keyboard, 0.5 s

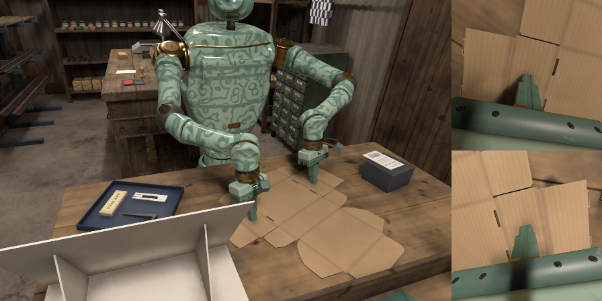R 89 566 632, 14 98 -16, -77 1 -64, 0. L 323 566 825, 13 98 -17, -78 -1 -63, 0. Base. Camera 583, 1 48 88, 100 -2 0

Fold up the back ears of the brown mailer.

R> a13 r1 w21 e5 L> d1 r2 w1 e4
